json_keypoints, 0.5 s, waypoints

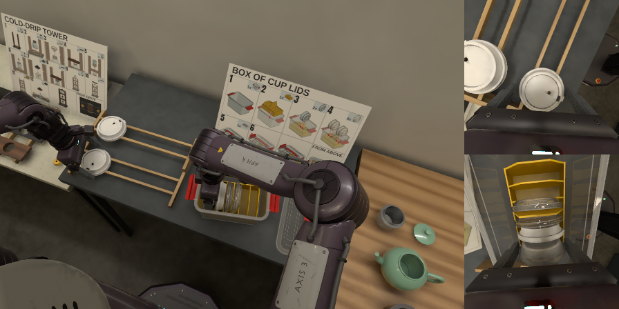R 464 20 80, -1 2 -100, -97 -25 1, 91. L 431 411 39, 11 -27 -96, -93 -37 0, 105. Base. Camera 150 -119 944, 46 13 -88, 37 -93 6
{"right": {"points": [465.3, 17.3, 199.6, 517.8, 33.6, 79.3, 410.4, 5.9, 79.9]}, "left": {"points": [417.1, 443.4, 153.8, 372.6, 387.8, 38.8, 488.4, 434.0, 39.3]}, "base": [0.0, 0.0, 0.000]}

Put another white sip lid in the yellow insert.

{"right": {"points": [465.3, 20.7, 183.3, 520.9, 35.7, 62.8, 407.7, 6.3, 63.7]}, "left": {"points": [417.4, 442.5, 145.7, 374.2, 387.1, 30.9, 487.2, 432.4, 31.1]}}
